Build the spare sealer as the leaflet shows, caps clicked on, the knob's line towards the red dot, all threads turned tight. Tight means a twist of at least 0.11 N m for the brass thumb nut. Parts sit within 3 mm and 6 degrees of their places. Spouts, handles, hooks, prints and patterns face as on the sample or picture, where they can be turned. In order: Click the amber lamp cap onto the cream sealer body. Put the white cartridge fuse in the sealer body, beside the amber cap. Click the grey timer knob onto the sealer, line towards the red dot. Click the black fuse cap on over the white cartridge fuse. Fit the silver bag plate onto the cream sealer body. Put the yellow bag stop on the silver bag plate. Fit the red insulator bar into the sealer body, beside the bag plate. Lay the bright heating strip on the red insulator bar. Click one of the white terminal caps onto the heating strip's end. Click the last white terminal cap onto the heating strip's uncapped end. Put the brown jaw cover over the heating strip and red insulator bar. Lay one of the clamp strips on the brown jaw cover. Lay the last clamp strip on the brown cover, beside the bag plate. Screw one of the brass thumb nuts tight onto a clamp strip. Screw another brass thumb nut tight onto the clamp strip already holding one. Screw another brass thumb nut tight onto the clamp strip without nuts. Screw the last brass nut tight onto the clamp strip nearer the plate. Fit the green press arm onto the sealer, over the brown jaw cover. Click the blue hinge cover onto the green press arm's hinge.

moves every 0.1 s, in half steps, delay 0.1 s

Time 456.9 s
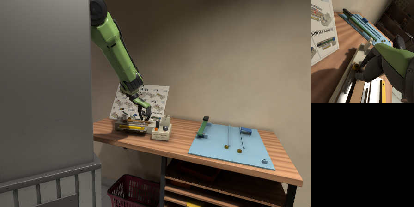C511 R492584540506600499598494481012t519528625i515565625m506544575r490540566e476521474

R514500526499500504500t496501499i500501500
R511500534501500506500t499505499
R516500534501500506500t503506499
R491500525501500506500t505508499
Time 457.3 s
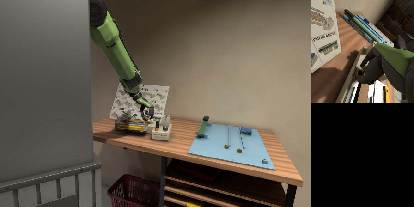C511 R495584545504600499598496481018t510521625i515565625m506544575r490540566e474518478

R461500508503500507500t505511499
R464498486502500501500t503506499
R488498471501500496500t501500500
R491500463499500494500t500497501
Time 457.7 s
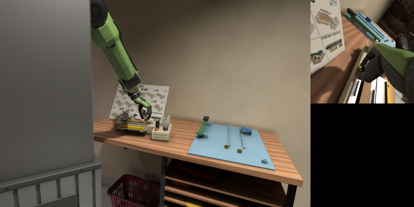C511 R491584546502600500598498481010t515531624i516569626m506544575r490540566e472518479

R486500467498500496500i499495499
R513498480499500494500
R545500494497500493500
R538502511t495500499i500500501
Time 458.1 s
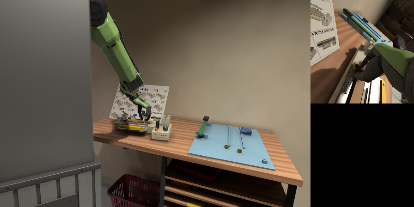C511 R492584540506600499598494481012t519528625i515565625m506544575r490540566e475521474

R514500526499502504500t496501499i500501500
R511500534501502506500t499505499
R516500534501500506500t503506500
R491498525501500506500t505508499
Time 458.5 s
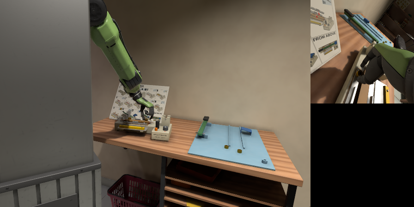C511 R495584545504600499598496481018t510521625i515565625m506544575r490540566e474518478

R461498508503500507500t505511498
R464498486502500501500t503506499
R486498470501500496500t501500500
R491500463499500494500t500497501
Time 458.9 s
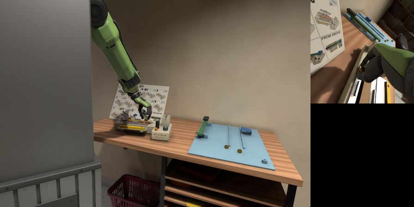C511 R491584546502600500598498481010t515531624i515568626m506544575r490540566e472518479

R487502465i500496500
R513502480499500494500i500495500
R545502494497500493500i500497500
R538500511497500498500t495499500i500499500
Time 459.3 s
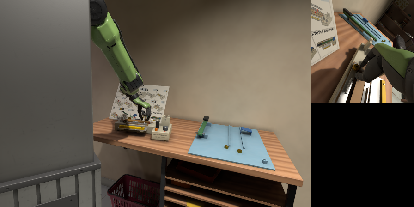C511 R492584540506600499598494481011t519528625i515565626m506544575r490540566e475521474

R514498526499500504500t496500500i500501500
R511500534501500506500t499505499
R516500534501500506500t503506499
R491500525501500506500t505508499
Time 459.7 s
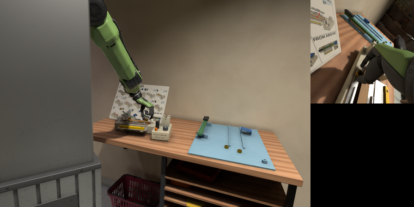C511 R495584545504600499598496481018t510521625i515565626m506544575r490540566e474518478

R459498511503500507500t505510499
R458498501
Rt501500500
Rt500498500
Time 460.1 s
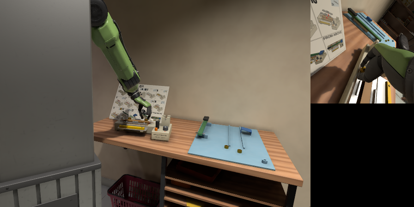C511 R490584547500600500598500481010t515531624i515568626m506544575r490540566e472518480

Ri500496499
R498500496
R502500482499502497500i499495499
R504500469499502494500
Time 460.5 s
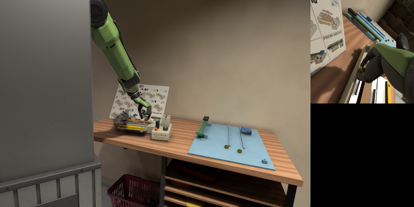C511 R490584547501600500598499481012t515529624i516568626m506544575r490540566e472518480

R493500460497500493500
R484500463i500493498
R512500479499500494500
R545500494497502493500
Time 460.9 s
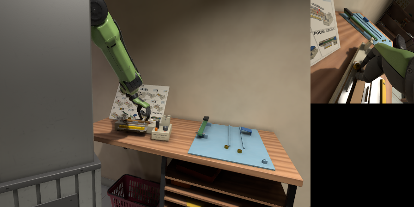C511 R489584541505600500598495481009t519530624i515564625m506544575r490540566e475521475

R538502511497502498500t495500500i500501500
R514500526499500504500t495500500i499503501
R510500533501500506500t499504500i500503501
R516498534501500506500t503505500
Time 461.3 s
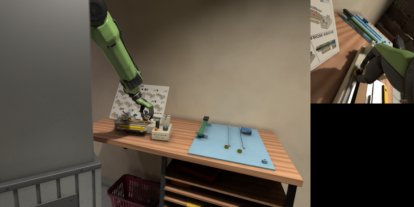C511 R495584543505600498598495481015t510524625i515564625m506544575r490540566e475519477

R491498525503500507500t506507499i500501500
R460500510t506510499
R464500486t503505499
R488498471501500496500t501500500
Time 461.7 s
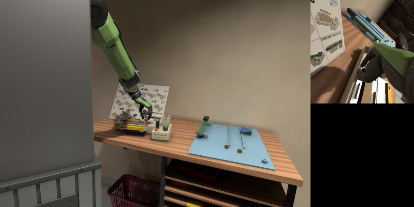C511 R491585547501600499598499481010t515530624i515566625m506544575r490540566e472517480

R492500461499500494500
R486502462498500496500t499498500i499495499
R513500477499500494500
R545500494497500493500
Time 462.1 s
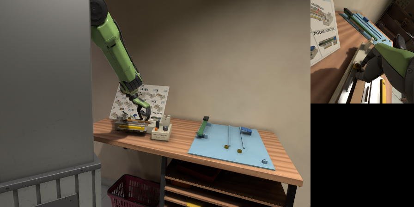C511 R489584540505600499598495481010t519530624i515566625m506544575r490540566e475521475

R538500511497500498500t494500500i500500501
R514500526499500504500i500501500
R511500534501502506500t499505500
R516500534501500506500t503505500
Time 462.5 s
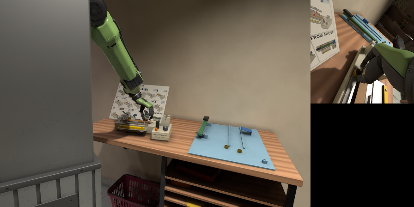C511 R495584543505600498598495481015t510524625i515565625m506544575r490540566e475519477

R491498525503500507500t506507499
R461500508503500507500t507510499
R466500487502500501500t503505499
R488498471501500496500t501500500
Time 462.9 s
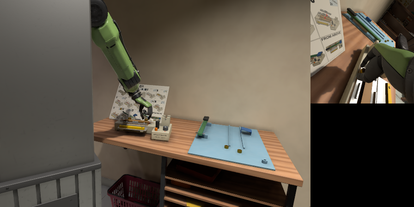C511 R491585547501600499598499481010t515530624i515567625m506544575r490540566e472517480

R492500461499500494500t500498500
R483500465498500496500i500495500
R499500480499500497500i500495500
R519502493498500496500t497498500
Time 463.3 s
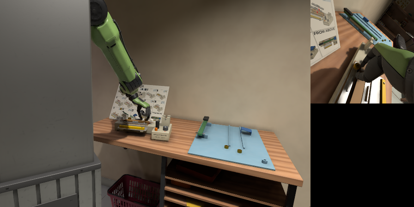C511 R489584540504600499598496481010t518530624i515566626m506544575r490540566e475521475

R523502498i499500500
Rt498500501i500501500
hold
Rt499502500
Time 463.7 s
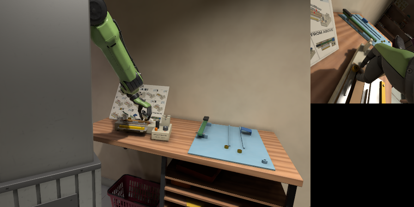C511 R491584540506600499598494481012t514527625i515565626m506544575r490540566e476520474

R506504499t500500499i500502500
R508504503492492502500
R511504509486482503500
R512504515482476505500
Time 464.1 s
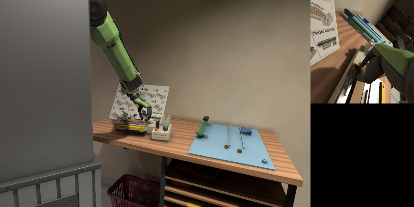C511 R492584541505600496599495485013t514527624i515566626m506544575r490540566e475520475

R512504515480472506500
R510506514482468505500t502500501
R506506509488468504500
R502504504494472501500
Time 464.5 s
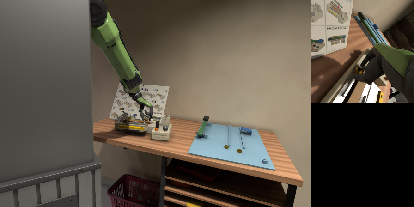C511 R493585543503599484600498506014t515526624i515567626m506544575r490540566e474518478

R500502500497478501500
R500502500500488500500
R500502500
Rt499501500
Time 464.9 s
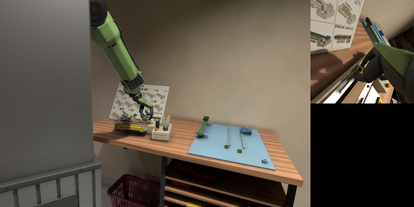C511 R494586544504598483598499519014t515526625i515567626m506544575r490540566e476519476

Rt500501499
Rt500502500i500495500
Ri500494500
Rt500501500i500494500
Ri500494500
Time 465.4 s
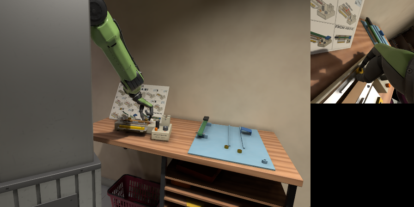C511 R493586544504598483598499519011t515527625i515562626m506544575r490540566e476519476

Ri501494500
Rt500502499i500498499
Rt502516495i503486494m500500498r500500499
Rt503530489i505474487m500500497r500500497
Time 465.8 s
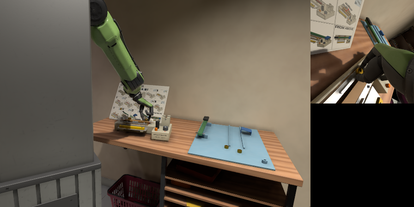C511 R494586544504598483598499518010t515527624i516559626m506544575r490540566e476519476

Rt505539483i507466481m500500497
Rt504534486i506469484m500500497r500500497
Rt503526491i504476489m500500497r500500497
Rt502518495i503484494m500500497
